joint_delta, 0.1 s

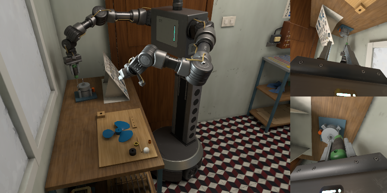R joints 100 19 -135 51 -61 33 -149, 673 -345 228, 0 0 -100, 100 9 0, 33. L joints 71 42 -62 102 -63 17 60, 530 114 327, 0 -78 -62, 100 0 0, 40. Torso joints 849. Base. Camera 1038 1063 842, -48 -71 -52, -82 57 -2

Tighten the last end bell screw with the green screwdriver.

R482506548481461469648487 L500499500499500500500500 B500500500
